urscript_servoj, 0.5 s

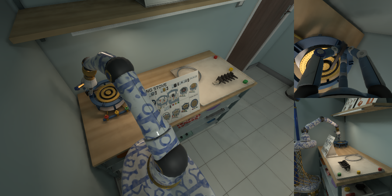R joints -8 53 10 68 9 44 5, 685 214 956, 22 31 -93, 97 0 23, 2, tips 0 -14 146, 5 5 145, -5 5 146. Torso joints 582. Base. Camera 7 117 1600, 55 -28 -79, -46 -89 0
servoj([-0.1383, 0.9181, 0.1773, 1.1868, 0.1614, 0.7593, 0.0839])
rq_move(251)
set_thumb([0.000, -0.014, 0.146])
set_index([0.005, 0.005, 0.145])
set_middle([-0.005, 0.005, 0.146])
set_torso([0.582])
set_base([0.000, 0.000, 0.0000])

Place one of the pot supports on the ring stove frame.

servoj([-0.1532, 0.9563, 0.1682, 1.1427, 0.1558, 0.7873, 0.0993])
rq_move(233)
set_thumb([0.000, 0.006, 0.135])
set_index([-0.015, -0.009, 0.129])
set_middle([0.016, -0.010, 0.128])
